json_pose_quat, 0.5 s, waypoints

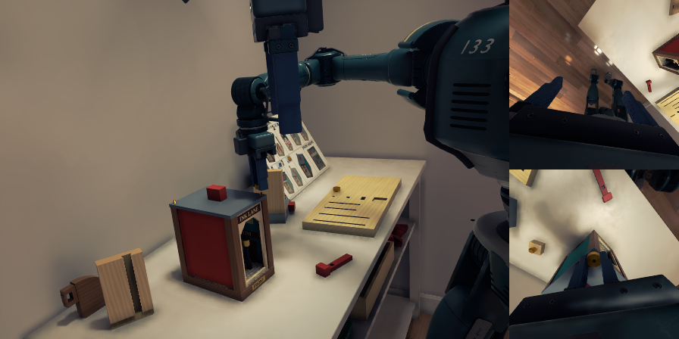R 436 -262 238, -1 0 -100, -40 92 1, 23. L 403 205 470, 0 0 -100, 0 -100 0, 110. Base. Camera 437 653 540, 1 -96 -28, -99 2 -11
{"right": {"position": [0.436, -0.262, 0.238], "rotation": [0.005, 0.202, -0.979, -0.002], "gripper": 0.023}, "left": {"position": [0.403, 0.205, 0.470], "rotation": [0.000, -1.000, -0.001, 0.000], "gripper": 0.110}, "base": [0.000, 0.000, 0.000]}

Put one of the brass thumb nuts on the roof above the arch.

{"right": {"position": [0.437, -0.262, 0.228], "rotation": [0.000, 0.202, -0.979, -0.006], "gripper": 0.000}}
